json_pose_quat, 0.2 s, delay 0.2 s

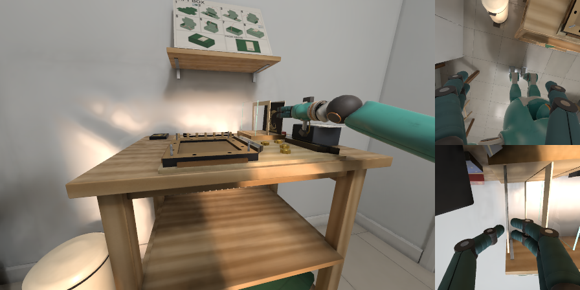R 644 -517 921, 98 -18 -4, 18 98 1, 10, tips 0 -14 144, 12 13 146, -12 13 146. L 360 192 1070, 0 0 -100, 0 -100 0, 126, tips 0 75 145, 12 -74 147, -12 -74 147. Base. Camera 178 -35 925, 91 -36 -22, -37 -93 0
{"right": {"position": [0.644, -0.517, 0.921], "rotation": [0.691, 0.068, 0.718, -0.059], "gripper": 0.010, "thumb": [0.000, -0.014, 0.144], "index": [0.012, 0.013, 0.146], "middle": [-0.012, 0.013, 0.146]}, "left": {"position": [0.360, 0.192, 1.070], "rotation": [0.000, -1.000, 0.000, 0.000], "gripper": 0.126, "thumb": [0.000, 0.075, 0.145], "index": [0.012, -0.074, 0.147], "middle": [-0.012, -0.074, 0.147]}, "base": [0.000, 0.000, 0.000]}

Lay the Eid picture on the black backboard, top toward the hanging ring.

{"right": {"position": [0.649, -0.519, 0.921], "rotation": [0.690, 0.068, 0.718, -0.060], "gripper": 0.005, "thumb": [0.000, -0.011, 0.145], "index": [0.012, 0.010, 0.147], "middle": [-0.012, 0.010, 0.147]}, "left": {"position": [0.359, 0.192, 1.070]}}
